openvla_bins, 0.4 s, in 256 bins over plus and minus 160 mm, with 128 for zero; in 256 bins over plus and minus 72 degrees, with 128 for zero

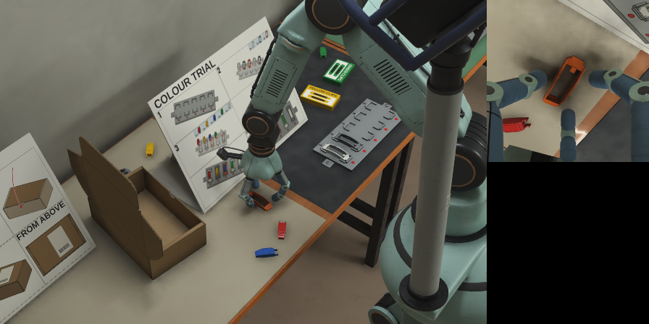R 40 76 1762, 0 70 71, 67 -53 52, 52, tips 0 -34 146, 29 17 146, -29 17 146. Base. Camera 2131, 0 -70 -71

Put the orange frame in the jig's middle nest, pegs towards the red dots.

128 133 134 128 128 128 94 128 128 128 128 128 128 128 128 128 128 128 128
